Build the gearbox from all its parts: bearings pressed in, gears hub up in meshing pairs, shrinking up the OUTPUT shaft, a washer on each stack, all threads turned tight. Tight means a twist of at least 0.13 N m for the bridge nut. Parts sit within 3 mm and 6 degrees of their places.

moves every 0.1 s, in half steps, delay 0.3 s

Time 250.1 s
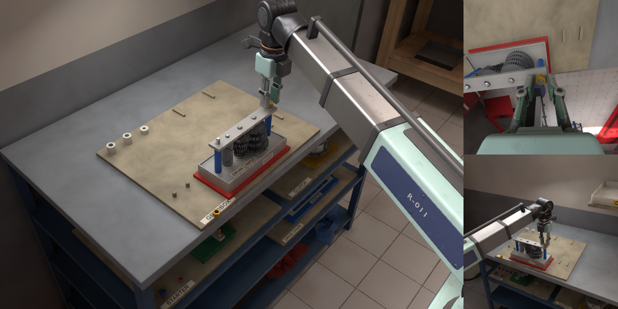C542 R524664486500600500575500566024e536611464

R500500500500370500500
R500500500500362500500
R500500500500358500500
R500502500500356500500
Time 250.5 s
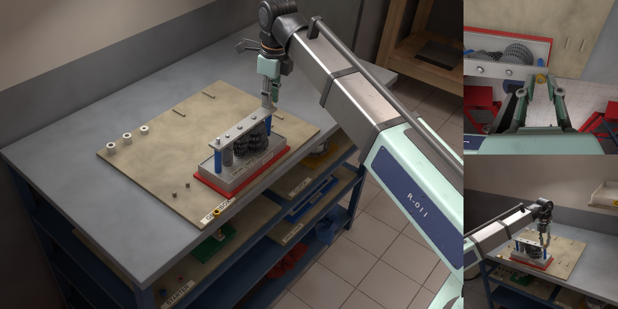C542 R525664486500600500546500589024e536611464

R500502500500356500500
R500500500500356500500
R500500500500356500500
R500500500500356500500
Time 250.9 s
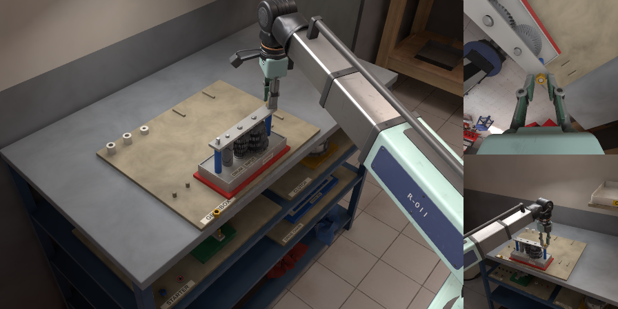C542 R525664486500600500471500596024e536612464

R500500500500356500500
R500500500500356500500
R500500500500356500500
R500500500500356500500
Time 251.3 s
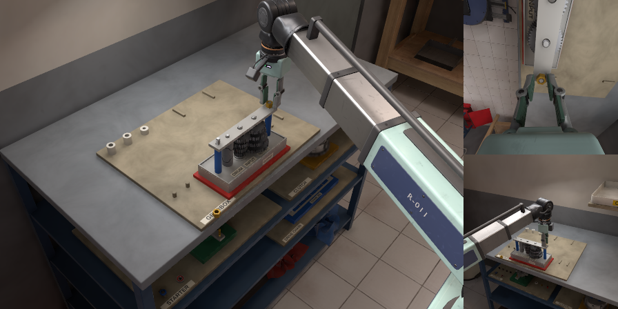C542 R525664486500600500411500546024e536612464

R500500500500356500500
R500500500500354500500
R500500500500354500500
R500500500500356500500
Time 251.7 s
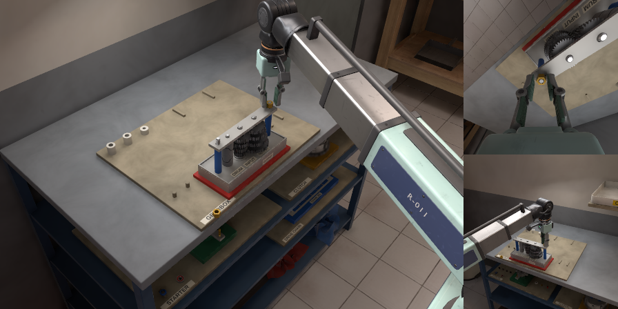C542 R525664486500600500405500469024e536612464

R500500500500356500500
R500500500500356500500
R500500500500356500500
R500500500500356500500
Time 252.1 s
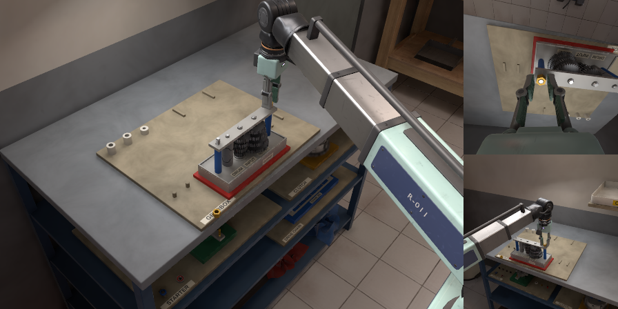C542 R525664486500600500457500410024e536612464

R500500500500356500500
R500500500500356500500
R500500500500372500500
R500500500500392500500
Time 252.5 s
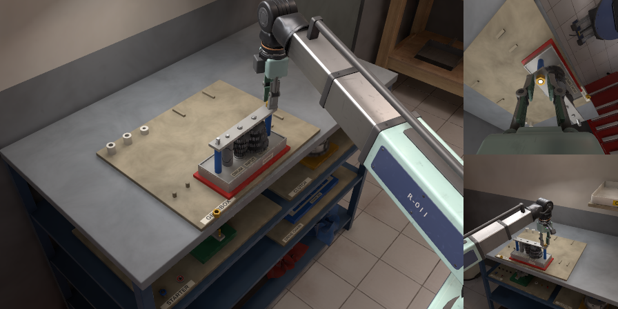C542 R525664486500600500534500406024e536612464

R500500500500428500500
R500500500500460500500
hold
R500500500500494500483
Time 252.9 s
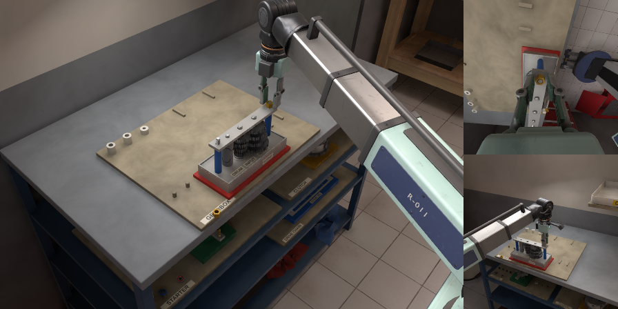C542 R525664486500600500588500452024e536612464

hold
hold
hold
hold
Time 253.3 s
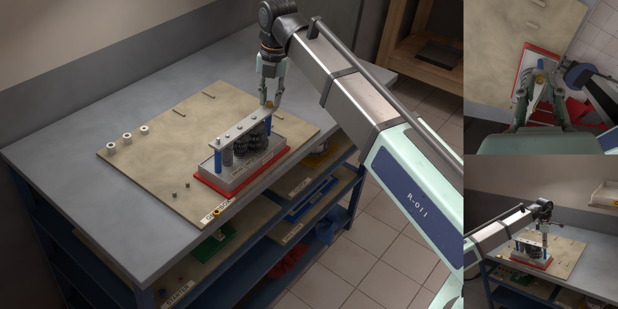C542 R525664486500600500595500468024e536612464

hold
R501500498500502500500
R501500498500520500500
R501500498501546498500
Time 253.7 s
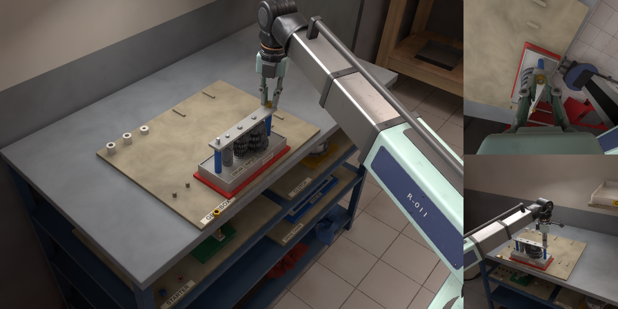C542 R525664486500600500595500469016e536612464

R503500499501580498500
R503500499500610500500
R503500499500630500500
R500500500500640500500
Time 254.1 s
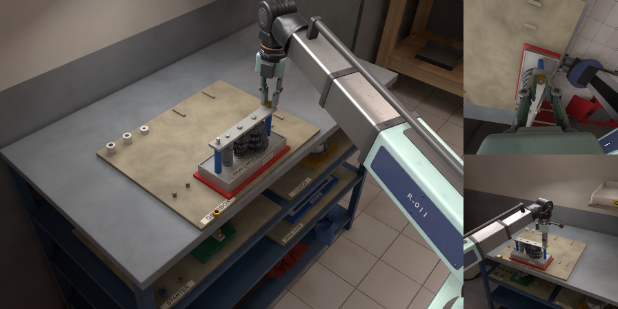C542 R525664486500600500590500456016e536612464

R500500500500644500500
R500500500500644500500
R500500500500644500500
R502500501500644500500
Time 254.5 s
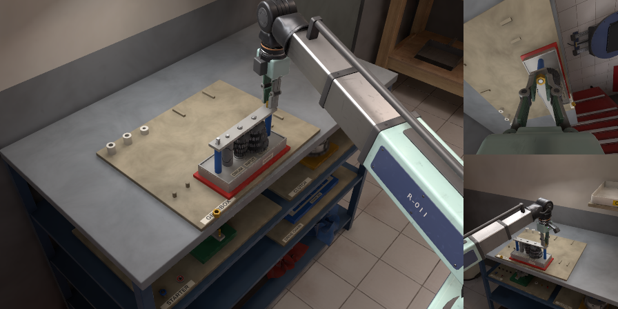C542 R525664486500600500540500408016e536612464

R502500501500644500500
R502500501500644500500
R502500501500644500500
R502500501500646500500
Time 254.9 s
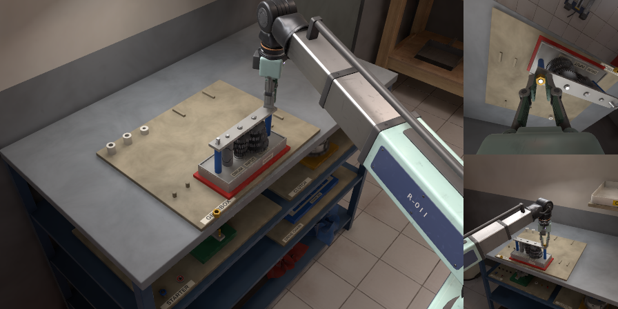C542 R525664486500600500463500407016e536612464

R502500501500646500500
R502500501500644500500
R502500501500644500500
R502500501500644500500
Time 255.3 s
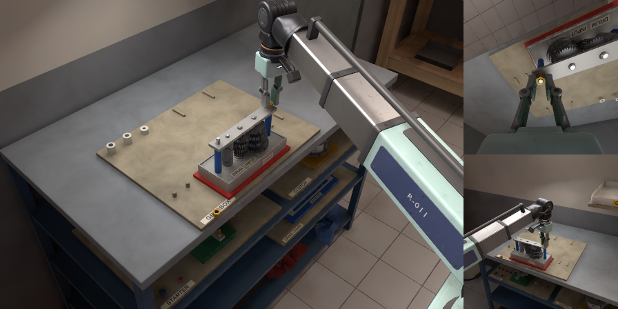C542 R525664486500600500407500462016e536612464

R502500501500644500500
R502500501500644500500
R502500501500644500500
R502500501500646500500
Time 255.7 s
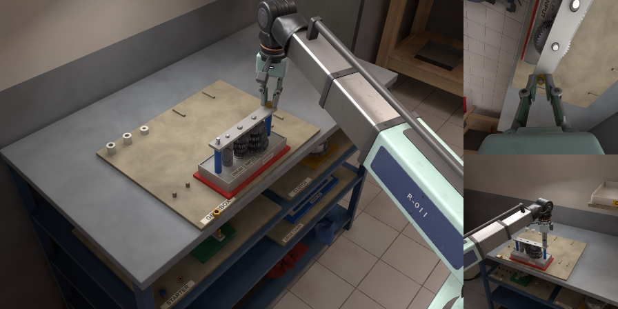C542 R524664486500600500408500540016e536612464

R502500501500646500500
R502500501500644500500
R502500501500644500500
R503500499500642500500
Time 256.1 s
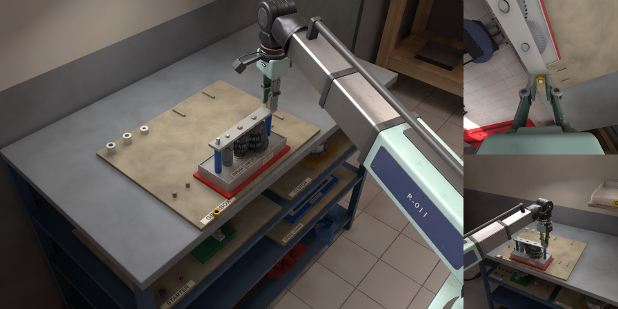C542 R524664486500600500465500594016e536612464

R503500499500628500500
R503500499500608500500
R503500499500574500500
hold
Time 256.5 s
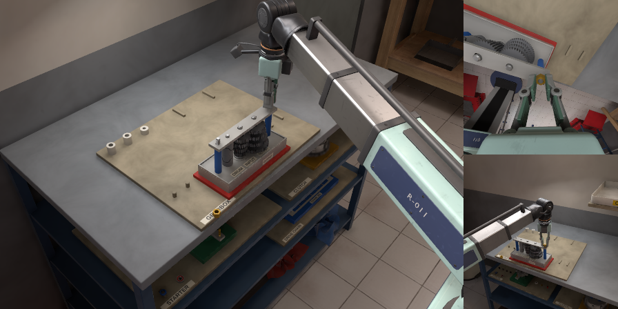C542 R524664486500600500542500591016e536612464

hold
hold
hold
hold
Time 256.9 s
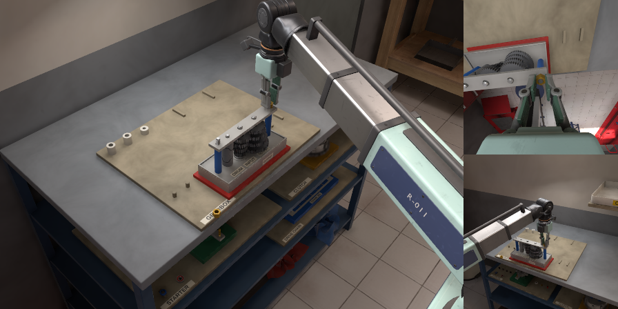C542 R524664486500600500574500567016e536612464

R503500499500500500510
R503500499500500500508
hold
hold
hold
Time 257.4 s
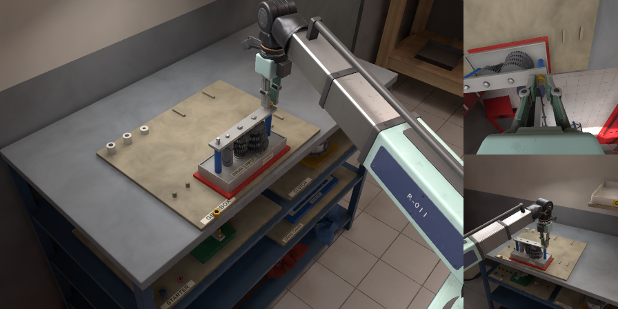C542 R524664486500600500575500566016e536612464

hold
R500500500500490500500
R500500500500468500500
R500500500500438500500
R500500500500404500500
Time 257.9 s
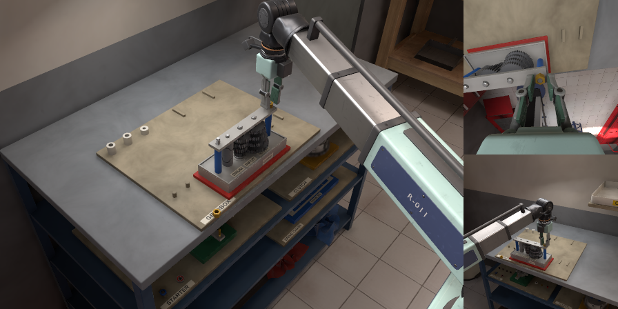C542 R525664486500600500575500566024e536612464

R500500500500380500500
R500500500500366500500
R500500500500360500500
R500500500500356500500
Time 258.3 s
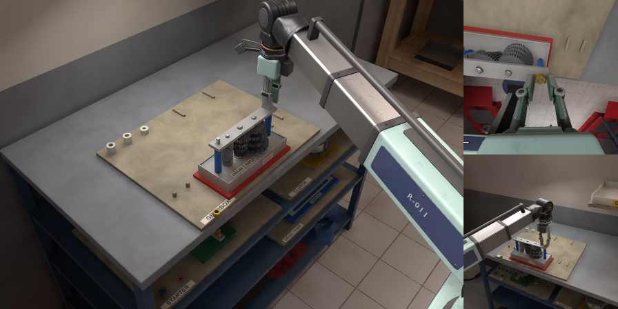C542 R525664486500600500546500589024e536612464

R500500500500356500500
R500500500500356500500
R500500500500356500500
R500500500500356500500
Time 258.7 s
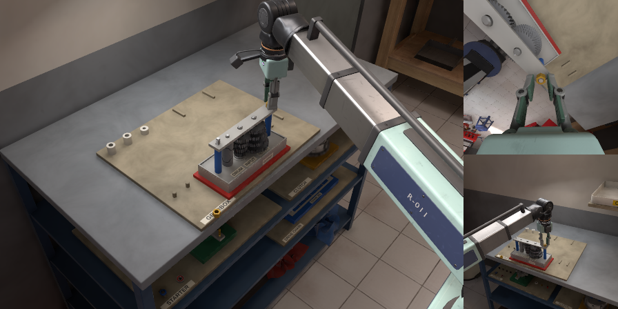C542 R525664486500600500471500596024e536612464

R500500500500356500500
R500500500500356500500
R500500500500356500500
R499500502500354500500
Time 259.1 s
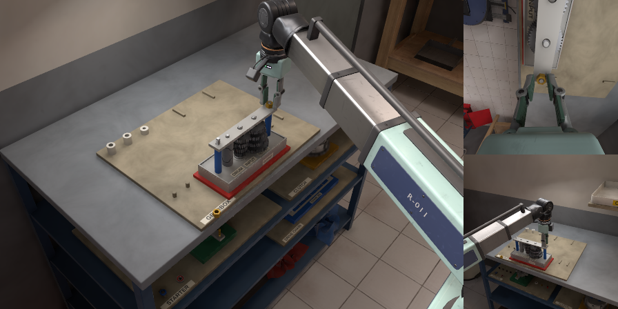C542 R525664486500600500411500546024e536612464

R500500500500354500500
R500500500500356500500
R500500500500356500500
R500500500500356500500
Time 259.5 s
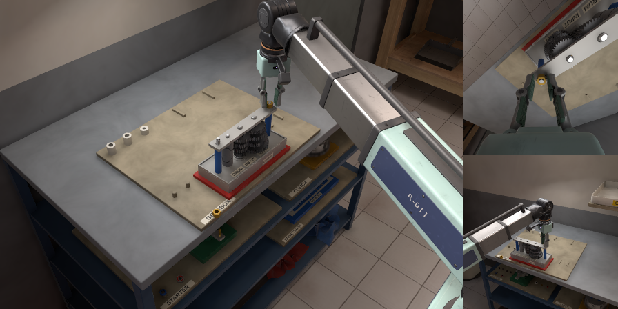C542 R525664486500600500405500469024e536612464

R500500500500356500500
R500500500500356500500
R498500499500356500500
R498500499500356500500
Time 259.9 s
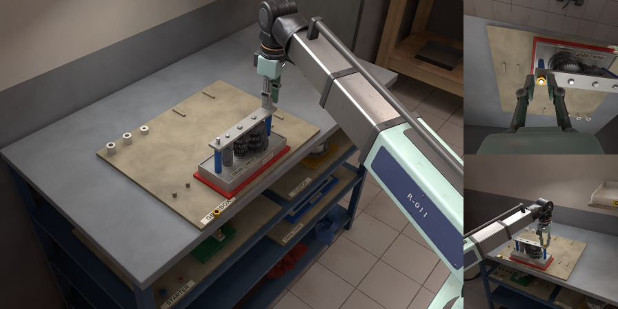C542 R525664486500600500456500410024e536612464

R500500500500356500500
R500500500500356500500
R500500500500362500500
R500500500500382500500
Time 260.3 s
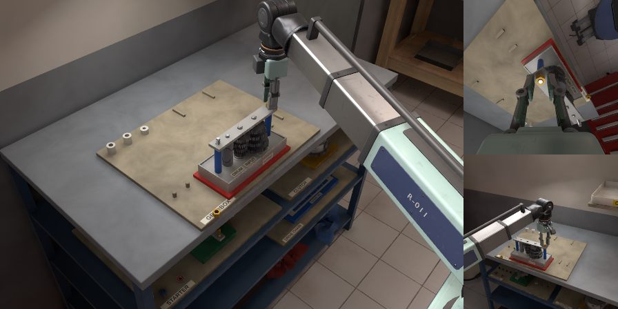C542 R525664486500600500534500406024e536612464

R500500500500408500500
R500500500500444500500
hold
hold
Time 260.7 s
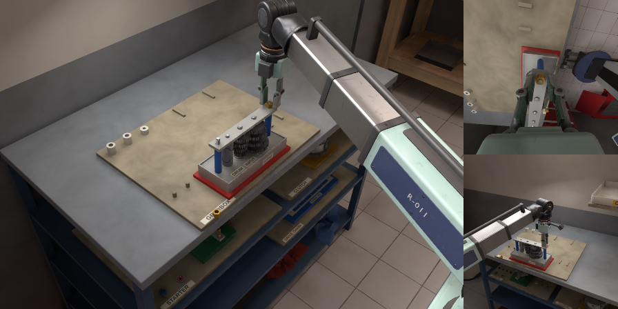C542 R525664486500600500588500452024e536612464

R500500500500498500483
hold
hold
hold
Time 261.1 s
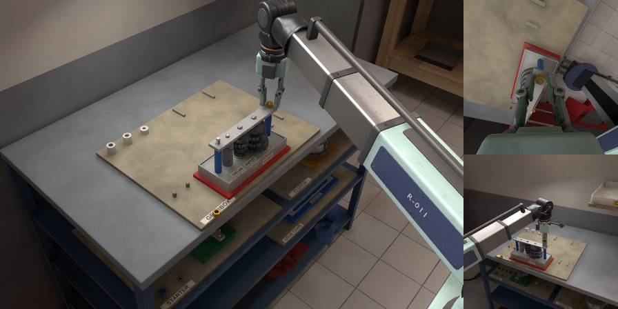C542 R525664486500600500595500468024e536612464

hold
hold
R502500501500508500500
R502500501500532500500
R502500501500562500500
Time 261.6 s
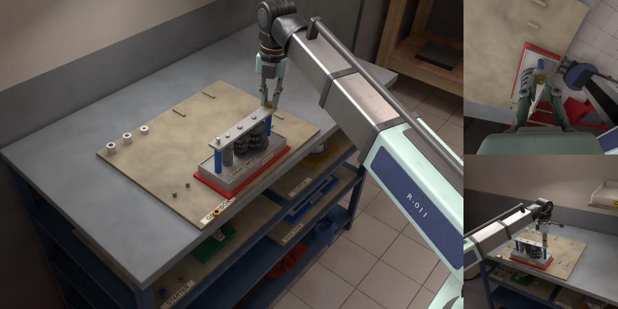C542 R525664486500600500595500468016e536612464

R502500501500596500500
R502500501500620500500
R502500501500636500500
R502500501500642500500
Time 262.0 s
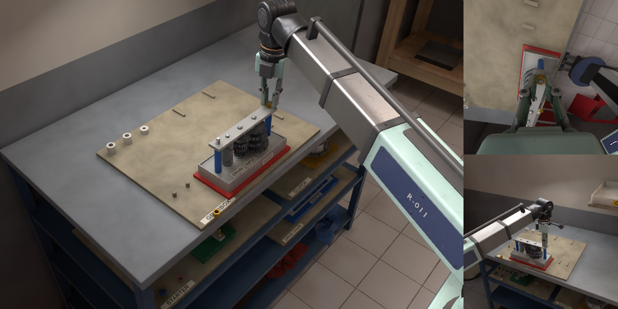C542 R525664486500600500587500450016e536612464

R502500501500644500500
R502500501501646498500
R502500501501646498500
R502500501501646498500
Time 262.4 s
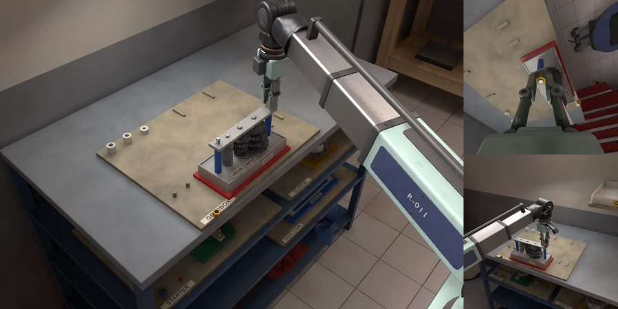C542 R525664486500600500532500405016e536612464

R502500501500646500500
R502500501500646500500
R502500501500646500500
R502500501501646498500
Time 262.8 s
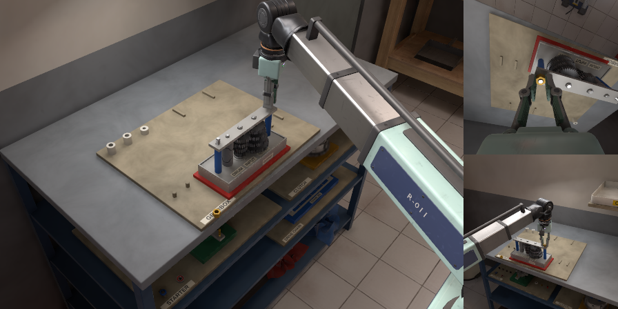C542 R525664486500600500454500411016e536612464

R502500501501646498500
R502500501501646498500
R502500501500646500500
R502500501500646500500
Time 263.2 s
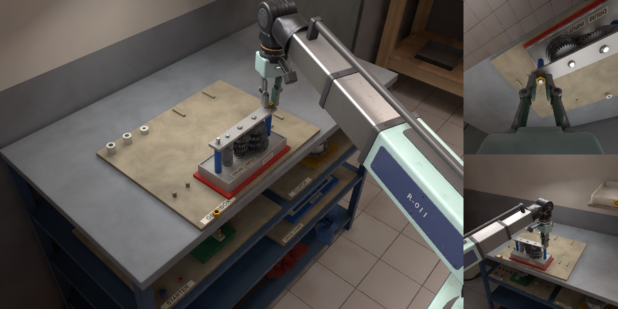C542 R525664486500600500404500471016e536612464

R502500501500646500500
R502500501500646500500
R502500501500646500500
R502500501500646500500
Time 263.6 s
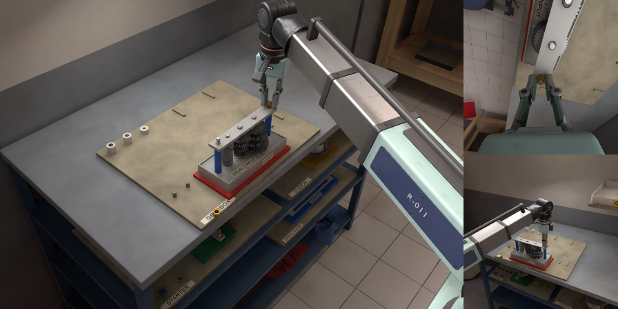C542 R525664486500600500413500548016e536612464

R502500501500646500500
R502500501500646500500
R502500501500646500500
R502500501500638500500
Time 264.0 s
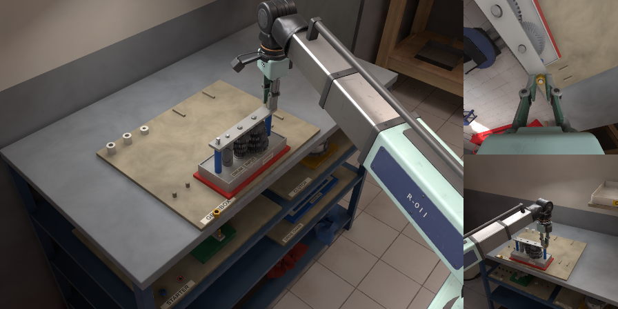C542 R524664486500600500474500597016e536612464

R502500501500620500500
R502500501500592500500
R502500501500558500500
hold
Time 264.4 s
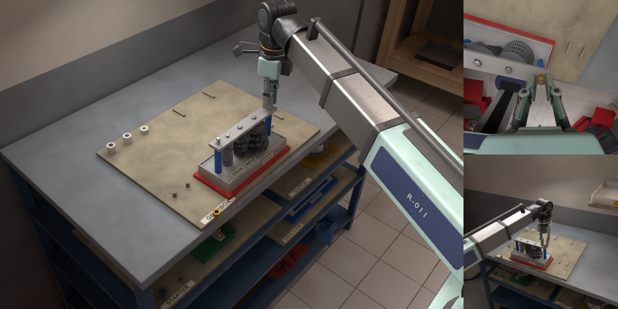C542 R525664486500600500549500587016e536612464

hold
hold
hold
R502500501500500500510
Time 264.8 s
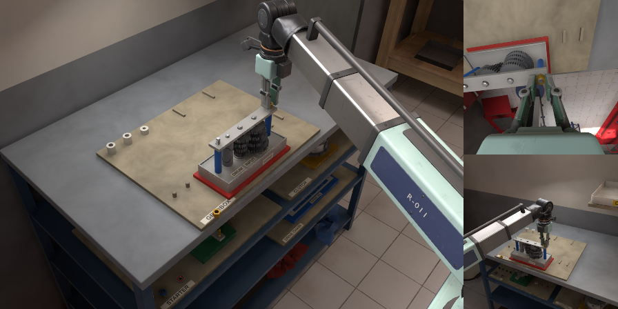C542 R525664486500600500574500567016e536612464

R502500501500500500508
hold
hold
hold
R498500499500480500500
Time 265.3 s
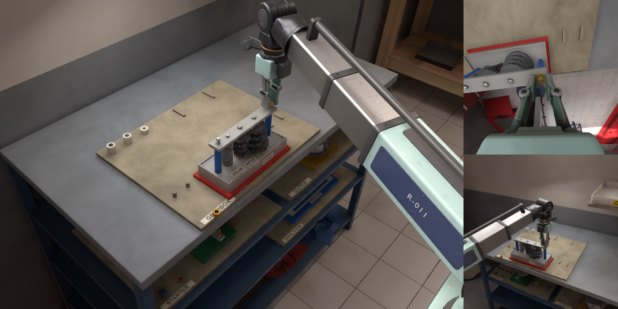C542 R525664486500600500575500567016e536612464

R500500500500456500500
R500500500500420500500
R500500500500390500500
R500500500500370500500
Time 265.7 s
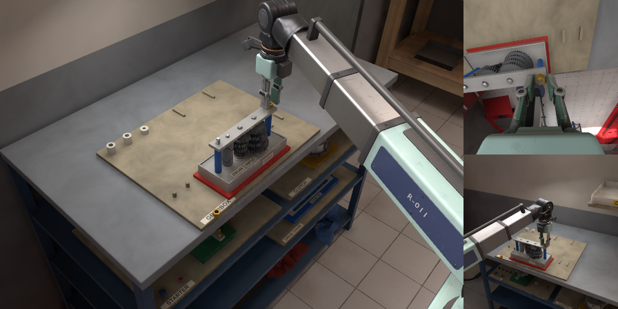C542 R525665486500600500573500568024e536612464

R500500500500362500500
R500500500500358500500
R500500500500356500500
R500500500500356500500
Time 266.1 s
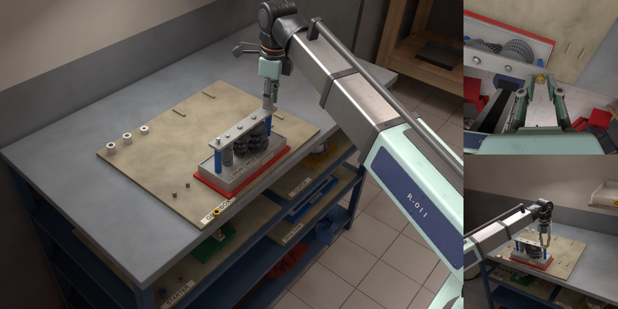C542 R525665486500600500529500596024e536612464

R500500500500356500500
R500500500500356500500
R500500500500356500500
R500500500500356500500
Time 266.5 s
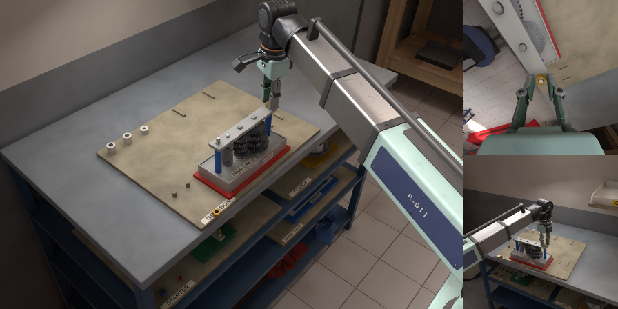C542 R525665486500600500453500588024e536612464

R500500500500356500500
R500500500501356498500
R500500500501356498500
R500500500500356500500
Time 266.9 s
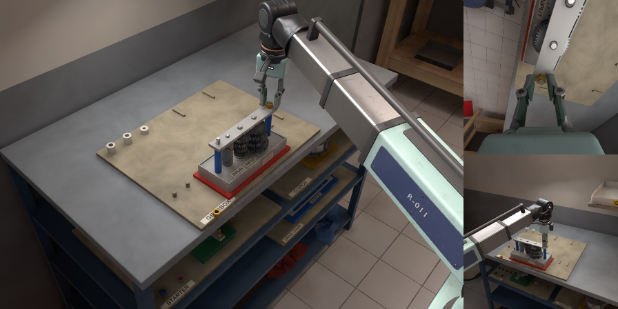C542 R525665486500600500404500528024e536612464

R500500500500356500500
R500500500500356500500
R500500500500354500500
R500500500500354500500
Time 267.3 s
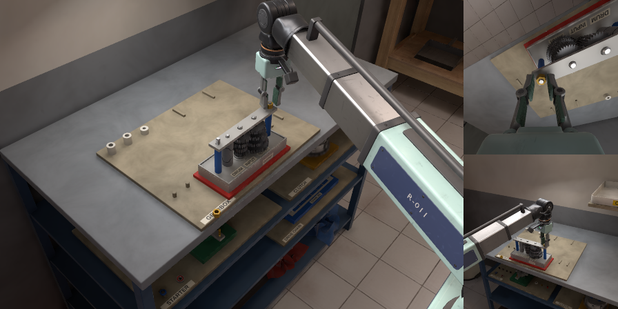C542 R525665486500600500413500451024e536612464

R500500500500356500500
R500500500500356500500
R500500500500356500500
R500500500500356500500
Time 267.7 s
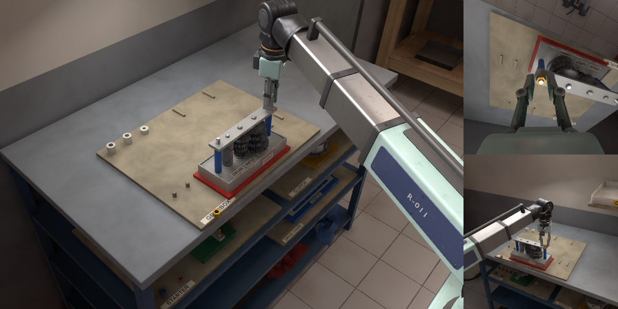C542 R525665486500600500475500403024e536612464

R500500500500356500500
R500500500501372498500
R500500500501392498500
R498500499500428500500
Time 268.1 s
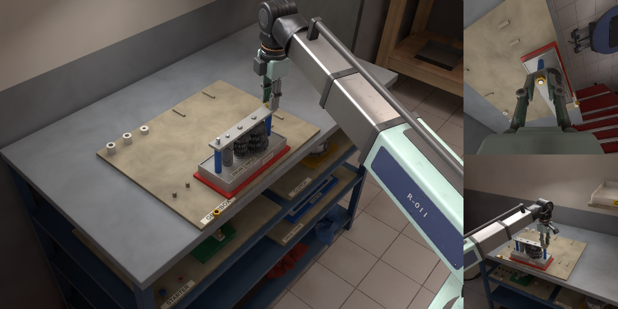C542 R525665486500600500552500415024e536612464

R500500500500460500500
hold
R500500500500494500483
hold
